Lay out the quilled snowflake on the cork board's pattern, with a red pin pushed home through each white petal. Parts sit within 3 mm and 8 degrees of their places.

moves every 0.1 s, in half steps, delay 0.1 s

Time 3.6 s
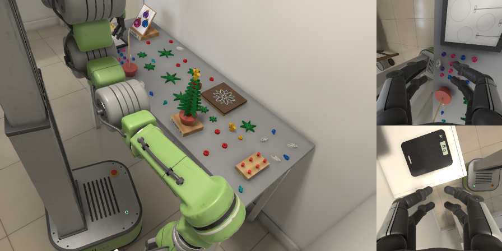C547 R501657288476597490459499591023t518480646i518519646m482519646r482481646e473609358 L421687561476592470566538565050t518533647i518467647m482467647r482533647e421622504

L386538480492458512500
L389542468492460512500
L395548455491462511500
L403550444491464511500
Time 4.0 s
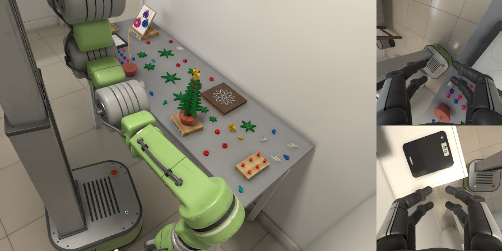C547 R501657288476597489459500591025t518479646i518520646m482520646r482480646e473609357 L398696556480588458540547579050t518533647i518467647m482467647r482533647e414625507

R499500497 L412556433492468509500
L422562425493472507500
L437568418491476506500
L450574412492480505500
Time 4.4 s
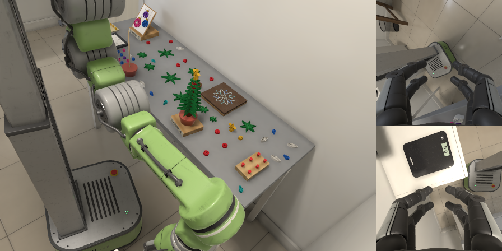C547 R501657288476597489459500591025t518479646i518520646m482520646r482480646e473609357 L378710538488584447516555582050t518533647i518467647m482467647r482533647e406631503

L463580411497486505500
L474584409498490503500e499522458
L486586407501494503500
L497588410503496502500
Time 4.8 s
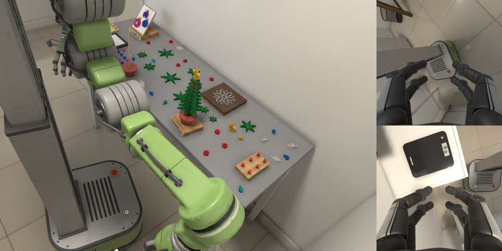C547 R501657288476597489459500591025t518479646i518520646m482520646r482480646e473609357 L372728519492582444507557582050t518533647i518467647m482467647r482533647e405637494

L506592411506500502500
L513592411508504503500
L519592412512508503500
L524592413514512504500
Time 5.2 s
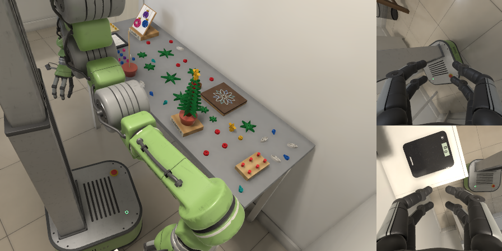C547 R501657288476597489459500591025t518479646i518520646m482520646r482480646e473609357 L375748499490585448508553585050t518533647i518467647m482467647r482533647e409642484

L527586419517514504500
L530578424518516505500
L527560441517516504500
L518540462512514503500
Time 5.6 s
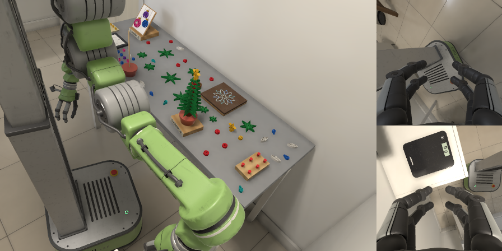C547 R501657288476597489459500591025t518479646i518520646m482520646r482480646e473609357 L380764485483589458515544588050t518533647i518467647m482467647r482533647e414644476

L509520482
L502508494502504501500
hold
L499500502
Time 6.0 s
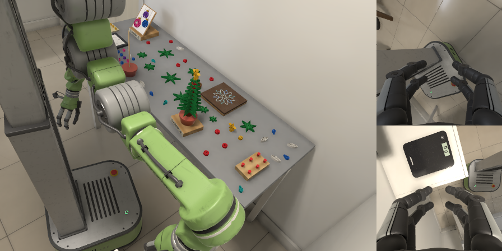C547 R501657288476597489459500591025t518479646i518520646m482520646r482480646e473609357 L381768481480591463519541589050t518533647i518467647m482467647r482533647e416645473

hold
hold
B501501501
B504504507
B511511517
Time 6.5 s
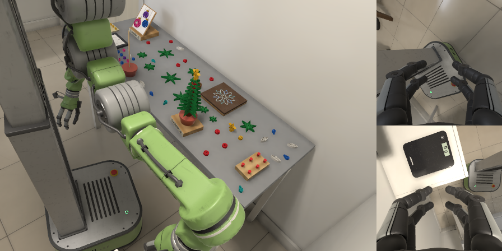C547 R501657288476597489459500591025t518479646i518520646m482520646r482480646e474609359 L381767482480591463519541589050t518533647i518467647m482467647r482533647e416645473

L501500503500500500500 B518519529
B525527540
B531534550
B536540559
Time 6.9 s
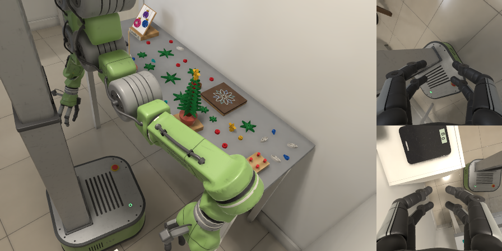C547 R518657308478597487450500587025t518479646i518520646m482520646r482480646e485609380 L380767489484591462510540591050t518533647i518467647m482467647r482533647e415645487

B539545566
L499502501 B541549571
B543551574
B544551575
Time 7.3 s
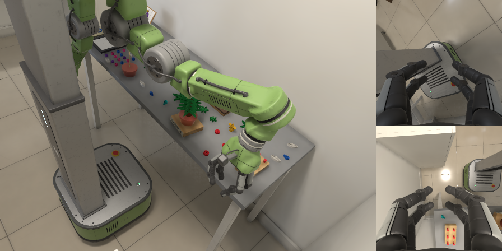C547 R542657350480597483436500577025t518479646i518520646m482520646r482480646e496609410 L375767504491591459494541591050t518533647i518467647m482467647r482533647e410645505

B544551575
B543550573
B540547568
B537542562
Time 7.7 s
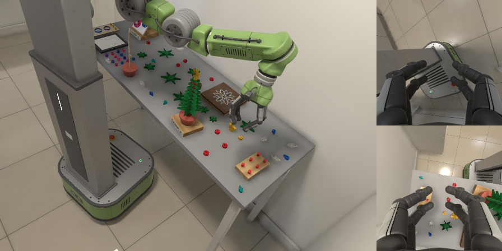C547 R564657415484596479419500559025t518479646i518520646m482520646r482480646e504609467 L363767523501591458472541587050t518533647i518467647m482467647r482533647e396645535

B533536555
B527530546
R500502494 B521524535
B515516523
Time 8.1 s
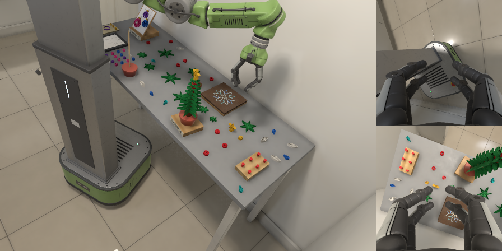C547 R568657454488596476411500546025t518479646i518520646m482520646r482480646e503609491 L354768533507591458460541582050t518533647i518467647m482467647r482533647e387645546

B508508512
hold
hold
hold
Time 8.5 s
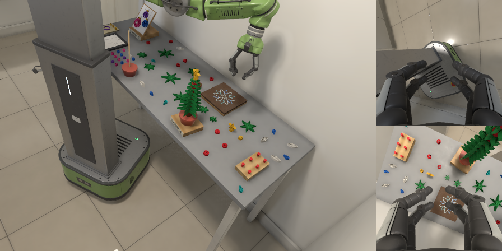C547 R568657466489596476409500542025t518479646i518520646m482520646r482480646e502609501 L351768535509591459456541580050t518533647i518467647m482467647r482533647e383645551

hold
hold
hold
hold
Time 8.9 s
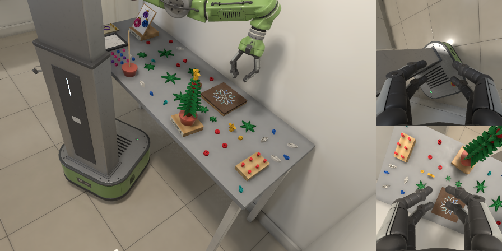C547 R568657465489597476409500542025t518479646i518520646m482520646r482480646e502609501 L351767534509591459456541580050t518533647i518467647m482467647r482533647e383645550

hold
hold
R504504493498496501500
R511510487496490501500
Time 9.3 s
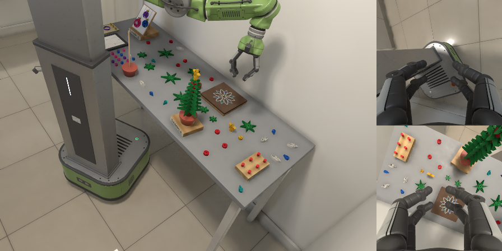C547 R568657466489596476409500542025t518479646i518520646m482520646r482480646e502609501 L351767535509591459456541580050t518533647i518467647m482467647r482533647e383645551

R521526477494482502500
R527546465492476502500
R533566449488468503500
R534578438486462502500
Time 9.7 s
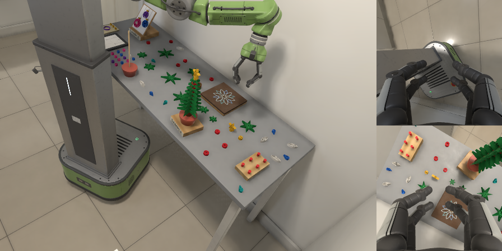C547 R572663461490595471405500531025t518479646i518520646m482520646r482480646e505612499 L351768535509591459456541580050t518533647i518467647m482467647r482533647e383645551

R533582434485458500500
R528584432485456498500
R520584432484456496500
R514584433484456496500
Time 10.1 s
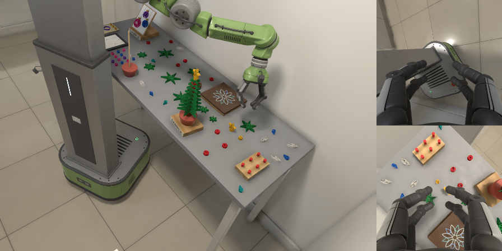C547 R580681446498592461400499502025t518479646i518520646m482520646r482480646e508618496 L351767535509591459456541580050t518533647i518467647m482467647r482533647e383645551

R508580441486458496500
R501572454488464495500
R497552474492476494500
R495534491494488495500
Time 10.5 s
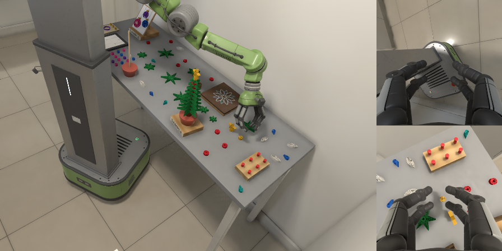C547 R583698434512588454404499474025t518479646i518520646m482520646r482480646e507624493 L351767535509591459456541580050t518533647i518467647m482467647r482533647e383645551

R495516497
R498504501500498500500
hold
hold
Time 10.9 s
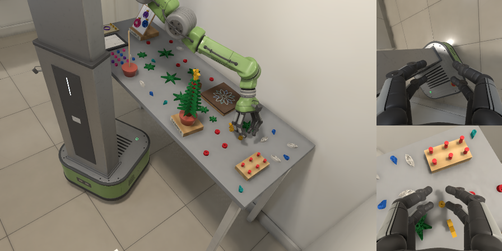C547 R583702432516587453405500468025t518479646i518520646m482520646r482480646e506626493 L351767535509591459456541580050t518533647i518467647m482467647r482533647e383645551

hold
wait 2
R496496501
hold
hold
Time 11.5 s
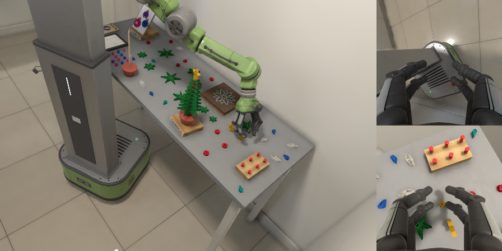C547 R582702432516587453405500468025t518479646i518520646m482520646r482480646e505626493 L351767535509591459456541580050t518533647i518467647m482467647r482533647e383645551

hold
R496506499
R494516500499500498500
R492528500
R492532502
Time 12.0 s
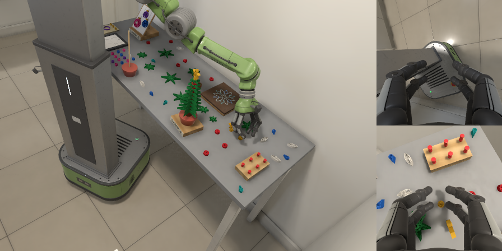C547 R582705432516587453405500468025t518479646i518520646m482520646r482480646e505627493 L351767535509591459456541580050t518533647i518467647m482467647r482533647e383645551

R494528502
R498520501
hold
R498502501
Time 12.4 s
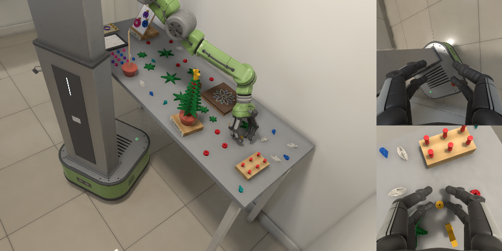C547 R581710432516587453405500468025t518479646i518520646m482520646r482480646e506628492 L351767535509591459456541580050t518533647i518467647m482467647r482533647e383645551

hold
hold
Rt500504500i500496500m500496500r500504500
R498500501
Rt500504500i500496500r500504500
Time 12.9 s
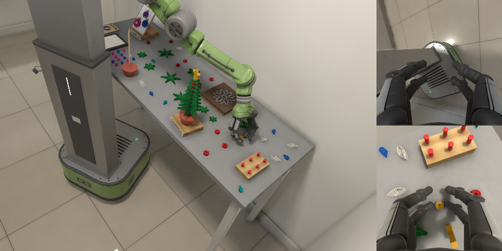C547 R581710432516587453405500468022t518481646i518519646m482519646r482481646e506628492 L351768535509591459456541580050t518533647i518467647m482467647r482533647e383645551

Ri500497499m500497499r500503499
Rt500502499i500497499m500497499r500503499
Ri500497499
Rt500501500
Rm500498500
R499496502
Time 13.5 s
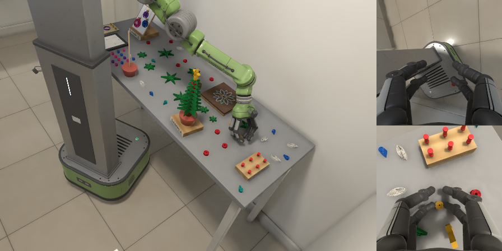C547 R581711432516587453405500468013t518485646i518514645m482516646r482484646e506628492 L351767535509591459456541580050t518533647i518467647m482467647r482533647e383645551

R499486502
R499468502
R503444510
R509426524
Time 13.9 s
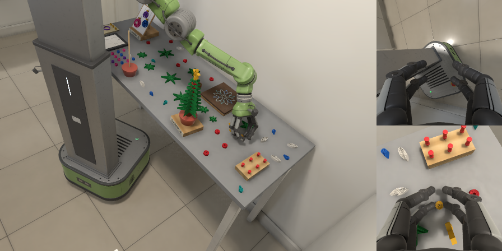C547 R581708432516587453405500468012t518485646i518513645m482516646r482484646e505628493 L351767535509591459456541580050t518533647i518467647m482467647r482533647e383645551

R512428557500504500500
R511444588500506500500
R501466610500508500500
R487484620500510500500
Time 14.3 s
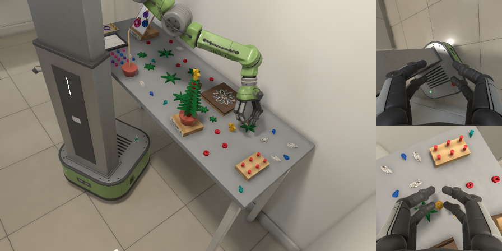C547 R583693447516586452404501471012t518485646i518513645m482516646r482484646e500626501 L351767535509591459456541580050t518533647i518467647m482467647r482533647e383645551

R471496623498510501500
R458504620498510501500
R448512615501508502500
R444518608502508501500
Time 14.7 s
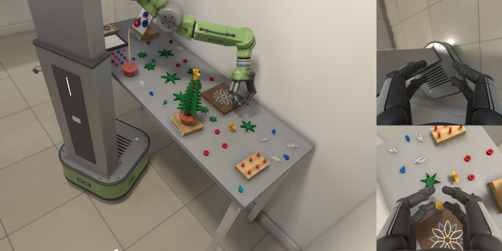C547 R577692473512586450403501477012t518485646i518513645m482516646r482484646e491629509 L351767535509591459456541580050t518533647i518467647m482467647r482533647e383645551

R448526588e466504518
R457536567501506502500e474504512
R474538539e490506507
R491534513
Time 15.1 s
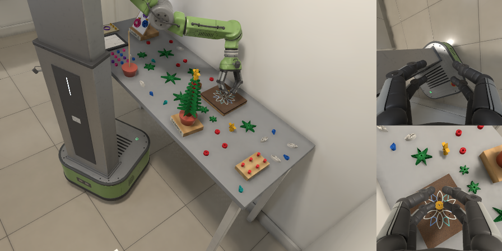C547 R567697489510586450402500481012t518485646i518513645m482516646r482484646e486629511 L351767535509591459456541580050t518533647i518467647m482467647r482533647e383644551

R501518502502500499500
hold
hold
R498500499
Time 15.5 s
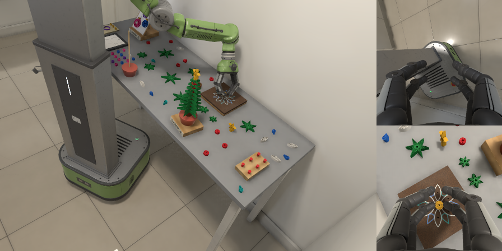C547 R566702490510586450402500482012t518485646i518513645m482516646r482484646e486630512 L351767535509591459456541580050t518533647i518467647m482467647r482533647e383644551

R498500501
R502500501
R507502502
R507508502
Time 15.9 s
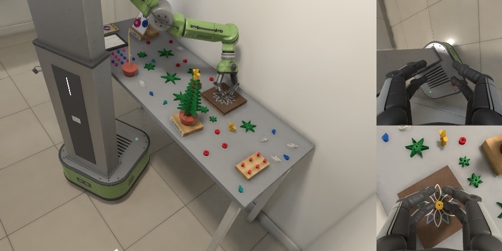C547 R567702491510586451402500482012t518485646i518513645m482516646r482484646e487630512 L351768535509591459456541580050t518533647i518467647m482467647r482533647e383644551

R502512501
R498514501
R498512501
hold
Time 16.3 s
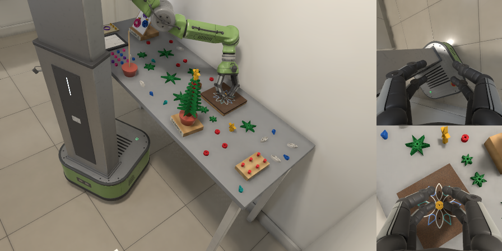C547 R567704491509586451402500482012t518485646i518513645m482516646r482484646e487631512 L351767535509591459456541580050t518533647i518467647m482467647r482533647e383644551

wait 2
Ri500501501
Rt500498500i500503501m500501500r500499500
Rt500496501i500505501m500503501r500497501
Rt500495501i500505501m500504501r500496501
Rt500497500m500503500
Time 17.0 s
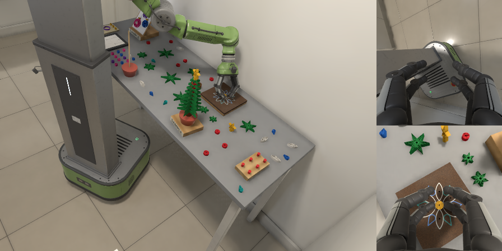C547 R567705491510586451402500482018t518482647i518517646m482517647r482482646e488631512 L351767535509591459456541580050t518533647i518467647m482467647r482533647e383644551

hold
hold
Ri500501500
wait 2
R498486499
R498474501
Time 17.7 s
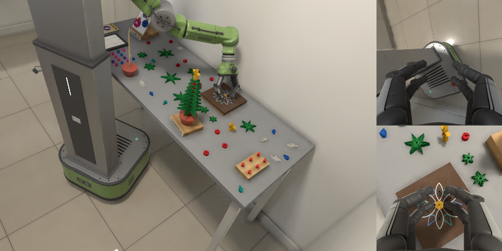C547 R567704491510586451402500482023t518480646i518520647m482520646r482480647e487631512 L351767535509591459456541580050t518533647i518467647m482467647r482533647e383644551

R497472505500498500500
R492476515498496501500
R479484537498492499500
R466494562496488499500
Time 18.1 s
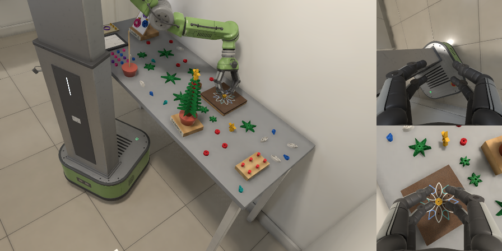C547 R566699493511586450402500479023t518480646i518520647m482520646r482480647e486630512 L351767535509591459456541580050t518533647i518467647m482467647r482533647e383644551

R452504585494484500500
R441508600496482499500
R436510604498482499500
R434508604498482499500
